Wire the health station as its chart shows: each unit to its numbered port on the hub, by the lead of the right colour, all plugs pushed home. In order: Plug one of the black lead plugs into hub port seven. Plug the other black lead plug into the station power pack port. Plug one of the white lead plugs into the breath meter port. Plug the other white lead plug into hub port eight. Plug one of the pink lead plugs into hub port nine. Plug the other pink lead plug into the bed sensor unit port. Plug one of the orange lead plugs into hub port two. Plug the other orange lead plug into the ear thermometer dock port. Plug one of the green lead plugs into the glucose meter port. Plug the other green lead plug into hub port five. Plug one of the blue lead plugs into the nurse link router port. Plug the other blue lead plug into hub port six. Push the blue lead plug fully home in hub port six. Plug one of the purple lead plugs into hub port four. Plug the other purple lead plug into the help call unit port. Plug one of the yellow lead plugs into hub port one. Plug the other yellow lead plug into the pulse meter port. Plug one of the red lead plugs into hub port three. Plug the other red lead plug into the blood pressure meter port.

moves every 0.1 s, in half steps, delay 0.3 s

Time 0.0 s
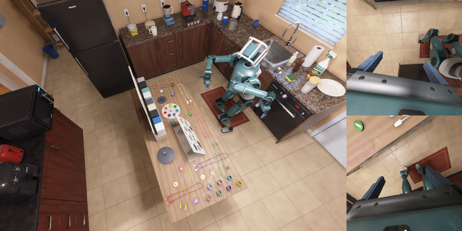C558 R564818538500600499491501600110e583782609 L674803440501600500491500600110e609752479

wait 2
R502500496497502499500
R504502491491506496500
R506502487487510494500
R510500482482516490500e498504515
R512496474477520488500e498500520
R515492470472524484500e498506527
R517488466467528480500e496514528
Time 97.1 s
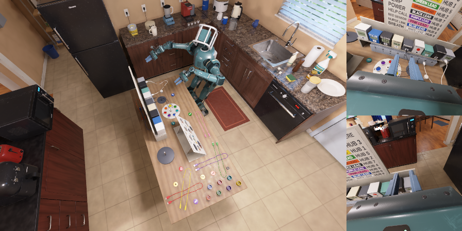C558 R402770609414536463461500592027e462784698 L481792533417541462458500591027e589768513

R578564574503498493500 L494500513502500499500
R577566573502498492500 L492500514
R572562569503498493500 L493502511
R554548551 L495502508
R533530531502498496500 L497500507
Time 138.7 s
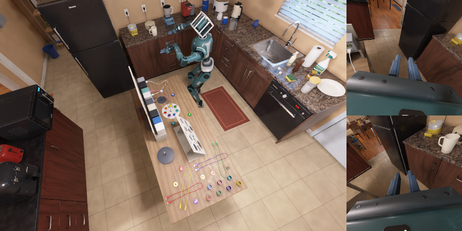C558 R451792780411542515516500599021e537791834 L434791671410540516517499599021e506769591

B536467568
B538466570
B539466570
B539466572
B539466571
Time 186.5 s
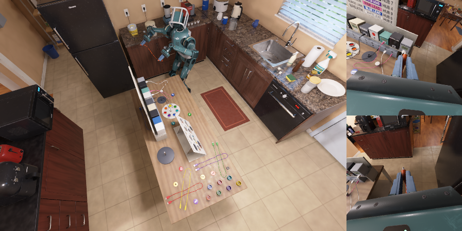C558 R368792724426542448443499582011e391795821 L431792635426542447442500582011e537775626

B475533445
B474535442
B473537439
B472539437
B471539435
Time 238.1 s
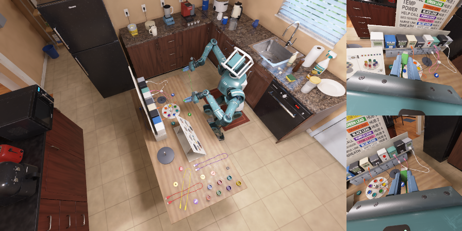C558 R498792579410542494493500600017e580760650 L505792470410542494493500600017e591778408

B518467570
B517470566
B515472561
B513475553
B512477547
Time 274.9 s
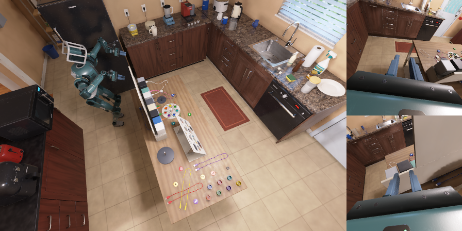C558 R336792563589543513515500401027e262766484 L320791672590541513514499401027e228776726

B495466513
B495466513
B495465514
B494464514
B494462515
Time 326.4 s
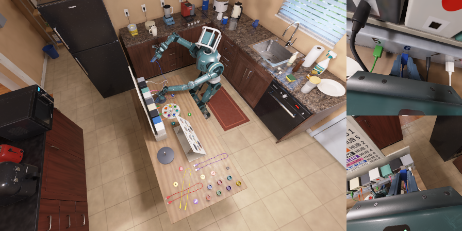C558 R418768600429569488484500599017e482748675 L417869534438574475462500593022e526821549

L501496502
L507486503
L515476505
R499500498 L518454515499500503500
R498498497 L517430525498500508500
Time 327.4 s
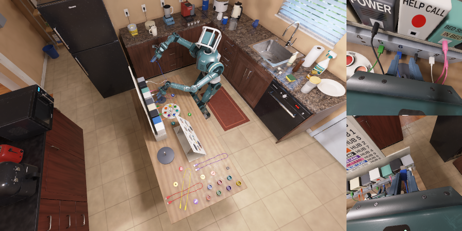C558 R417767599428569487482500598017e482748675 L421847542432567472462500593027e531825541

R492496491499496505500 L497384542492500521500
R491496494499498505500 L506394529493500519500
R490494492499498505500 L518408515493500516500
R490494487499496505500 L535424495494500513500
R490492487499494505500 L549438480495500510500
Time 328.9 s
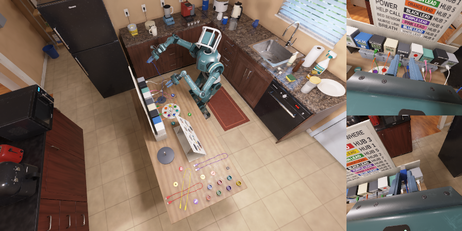C558 R408761589420554475470500595017e480751670 L463795525416541464460500592027e555821511

R486496485498494508500 L593490422
R486504485499494505500 L588490425499498498500
R489520486499494503500e497506495 L575492438500498500500
R488540488500496500500e495510499 L562494448
R490560492501498497500 L551494457500498500500
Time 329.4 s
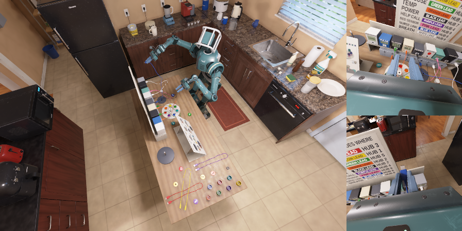C558 R404760585417547469465500594017e479753668 L489792504417542463459500591027e584820500

R491578494503498493500 L538494470
R493600497504498488500 L524496481
R496614498505500485500e483536499 L513498487
R496622498507500484500e485538495 L508500493
R497626499507500484500e483546492 L504500495
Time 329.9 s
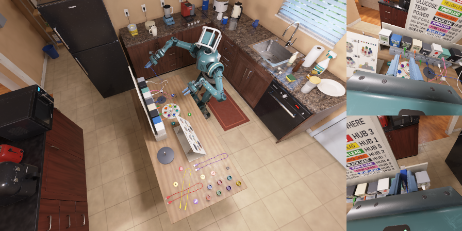C558 R401779583421552468462500593017e476760668 L502790494417542462458500591027e601817498

R497628499506500482500e485550490
R497626499506500482500e486552485 L502500499
R499628498507500484500e490554483 L505500497
R500628500507500484500e491554477
R497620499507500484500e495558477 L503500498
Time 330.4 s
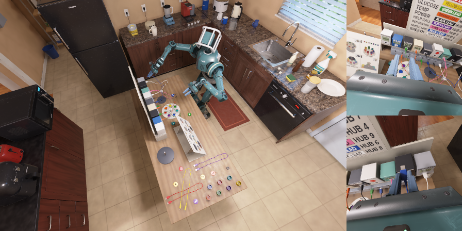C558 R400813582430565471463500593017e472772665 L503790493417542462458500591027e603817498

R495606499506500487500e499556475
R492572495e501538474
R491536496501500497500
R493514497
hold
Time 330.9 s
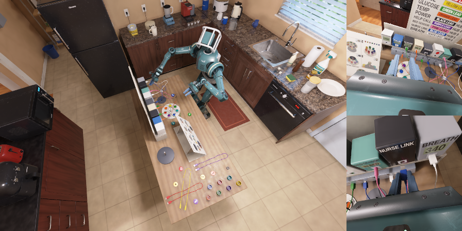C558 R399843581438575475463500593017e470787658 L504790492418542462458500591027e604817498

hold
hold
R495500499
R490504495
R486504492 L499500498
R487500494
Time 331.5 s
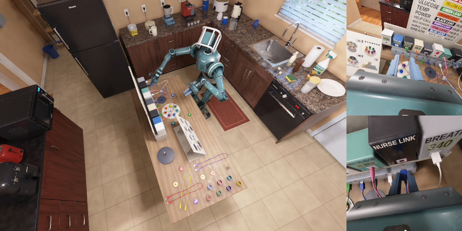C558 R398845581439575475462500593017e471788657 L504790492418542462458500591027e604817498

R487498494
R487500494
R488500496
R487498494
R484498493
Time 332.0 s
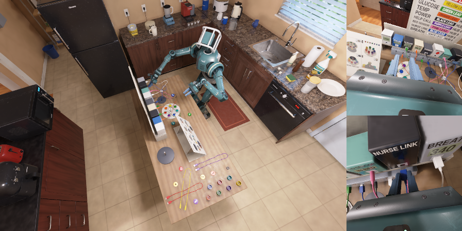C558 R394846579439575475462500593017e472791652 L504790492417542462458500591027e604817498

R484498493
R481498493
R479498492
hold
hold
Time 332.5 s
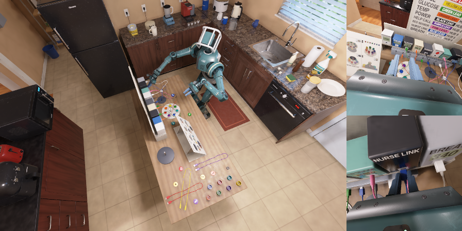C558 R392846578440576476463500593017e474794647 L504790492417542462458500591027e604817498

hold
R492498498
R497498499497498507514
R498498501498500504510
hold
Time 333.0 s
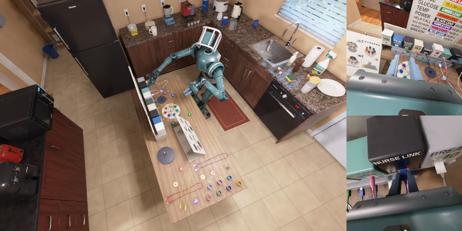C558 R391846578440577476463500593017e474794646 L504790492417542462458500591027e604817498

hold
R502500499
R507492503
R513476506
R520454509499500503500
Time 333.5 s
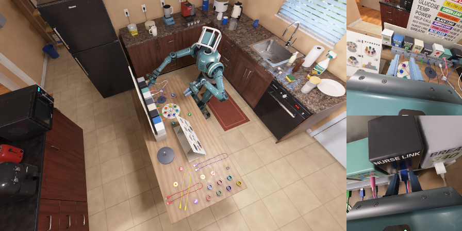C558 R391846578439575475463500593027e473793648 L504790492418542462458500591027e604817498

R525432511498500504500e492442545
R520406509495498510500
R513386506493500516500
R509378504493500516500
R508374502493500516500e511440526
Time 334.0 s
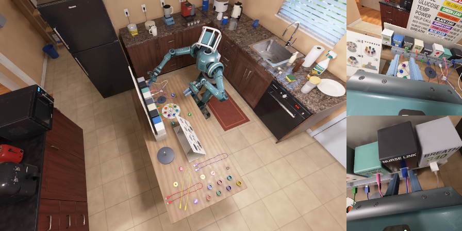C558 R396833580436573474462500593027e471781659 L504790492417542462458500591027e604817498

R508376502494500518500e514440519
R509374504493500519500e514448519
R508374505493500519500e516452518
R510378505493500519500e517454516
R515392510493500516500e515460521 L499500505
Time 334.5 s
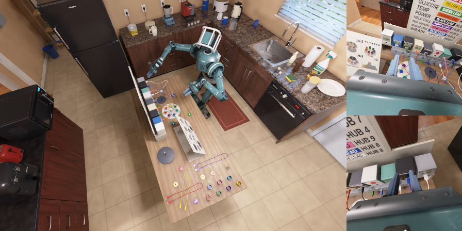C558 R399799581425559469462500593027e474765666 L504790492417542462458500591027e604817498

R520412518495498515500e515464528 L494500513
R529436529496498512500e513472544 L487500522
R537460538496498509500e511482557 L484500528
R548488548497498507500e509490569 L480500536499498498500
R555514556498498504500e508500579 L475502543
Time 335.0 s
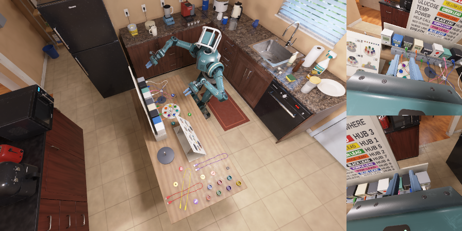C558 R403769585417545466461500592027e478755674 L503790494417542462458500591027e602817498

R561538566e511510587 L468500552
R568556573500498500500e514520592 L467500557
R572564576e517528593 L465500558
R572566576502498499500e519534589 L464502560
R568564573502496499500e522540583 L467502557
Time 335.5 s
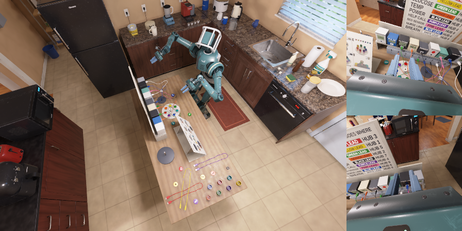C558 R418771600416540463460500592027e481756697 L496790506418542461457500590027e586818499

R562558568e525540576 L471500553
R550544552 L477500540
R531530532 L487500524
R513516513501500497500 L495502510
hold
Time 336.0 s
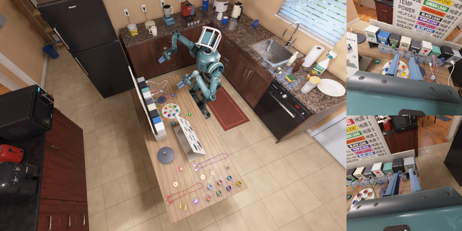C558 R437787620417539461457500590027e487766718 L487791521418542461457500590027e569819503

hold
R500500500500500500500 L500500500
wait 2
R497502499501500497500 L497498499501502497500
R496504498502500496500
hold
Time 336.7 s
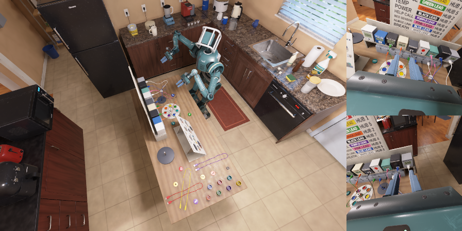C558 R439790623417540461457500590027e488767720 L486791523418542461457500590027e568819504

hold
hold
B500502504
B501508514
L501500497 B503516527
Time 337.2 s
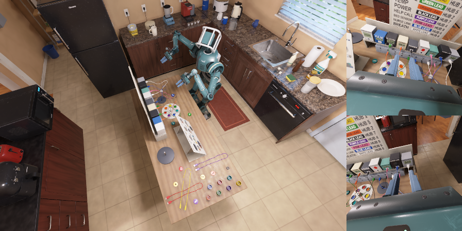C558 R439790623418542461457500590027e487767719 L485790523418543462458500591027e567818504

B504523539
R500500496 B505528547
B505530549
B505528546
B504523539
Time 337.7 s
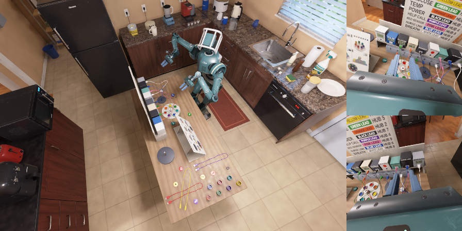C558 R443791598423542452447500585027e480767699 L501790504423543453448500585027e584818494

B502515528
B501507514
hold
hold
hold
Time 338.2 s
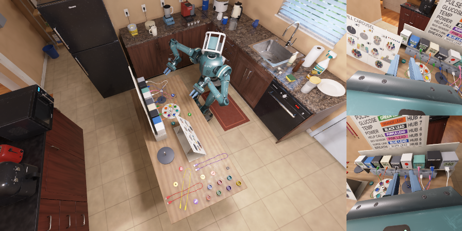C558 R452790569429542443437500578027e475767675 L521790483430543444438500578027e605818484

hold
hold
hold
R493514492501502497503
R485534483504504495500
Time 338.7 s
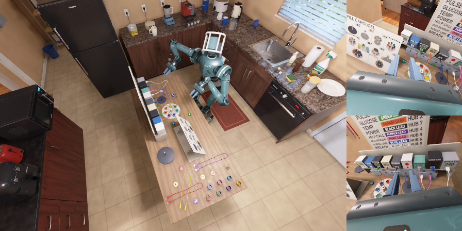C558 R451790570429542443437500578027e475767675 L520790484430543444438500578027e604818485

R472562470506508491500
R461582458507510489500
R457596451509512488500e477508423 L499500498
R456602450511512487500e480510414
R454602448510514485500
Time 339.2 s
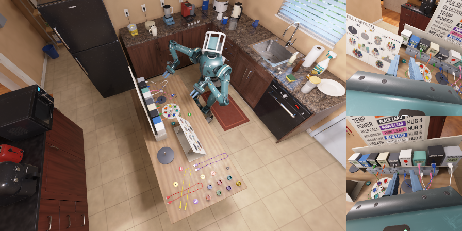C558 R446803563429548449441500581030e472768665 L520790484430543444438500578027e604818485

R454602448510514485500
R454602448510512485500
R454602448508512483500e497542413 L499500498498500501500
R454602448507512484500e503548409
R456602447507512484500e511554409
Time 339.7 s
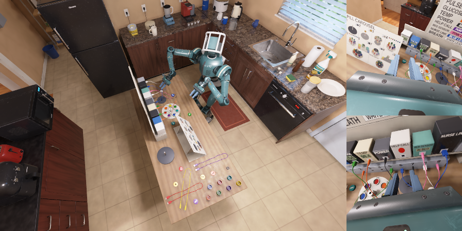C558 R433832549432563463452500588030e467776641 L520790484430543444438500578027e604818485

R458598450506512487500
R463584459504508491500
R479552477501504495500
R493514492
hold
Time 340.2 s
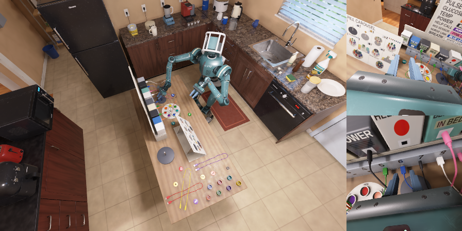C558 R421859535437574475462500592030e471792618 L520790484430543443437501578027e605818485

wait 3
R498500501
hold
R498500501
hold
hold
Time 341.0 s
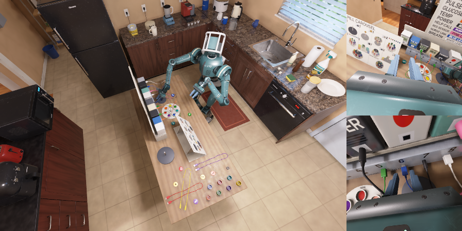C558 R420861534438574475462500593030e471793616 L520790484429543443438501578027e605818485

R495508496
R490518495
R487524494
R487522494
R489520493
R490520495
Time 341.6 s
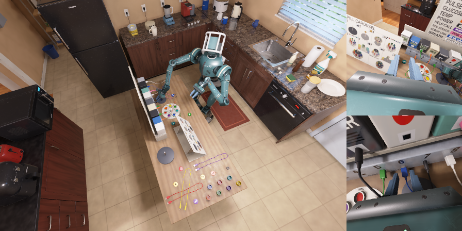C558 R418864533438574475463500593030e472796614 L520790484429543443438501578027e605818485

R493512497
hold
hold
R498500501500500500470
R498500501
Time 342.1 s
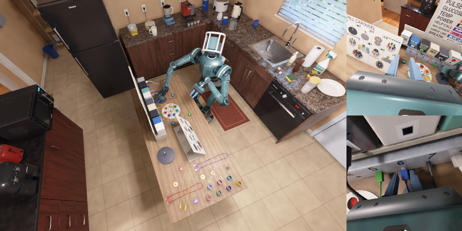C558 R416868532438574475462500593030e474800612 L520790484429543443438501578027e605818485

hold
hold
hold
hold
hold
hold
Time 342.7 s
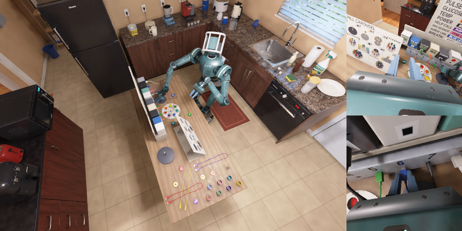C558 R416868532438574475462500593017e474800612 L520790484429543443438501578027e605818485

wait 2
R496500498
R491500496
R488500496
R485500495
R482500494
R482500494
R488500496
hold
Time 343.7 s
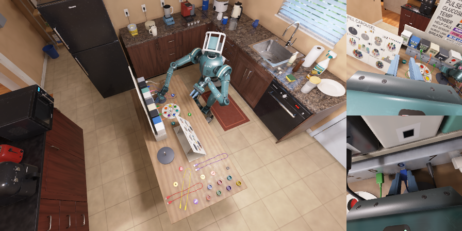C558 R415868531439575475462500593017e475801610 L520790484429542443438500578027e605818485

hold
R493500497
R498498501499500503514e498492504
R500498500499500503510e499490503
L500500500
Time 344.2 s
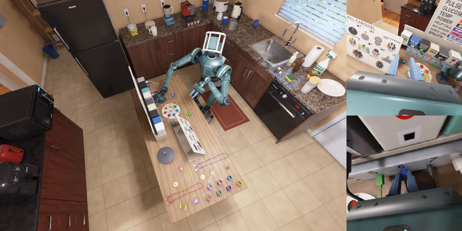C558 R414868531439575475463500593017e475801610 L520790484429542443438500578027e605818485

hold
R502500499
R507492503 L500500500501500502500
R513478506 L500500500
R525458511
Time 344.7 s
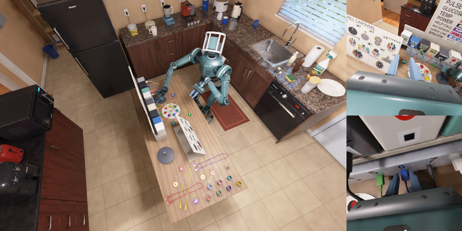C558 R414868531438574475463500593027e475800610 L520790484429543443438501578027e605818485

R537438515
R546418519e484436543
R552404520e489428539
R553398526500498500500e492430545
R554396531499496503500e495432554
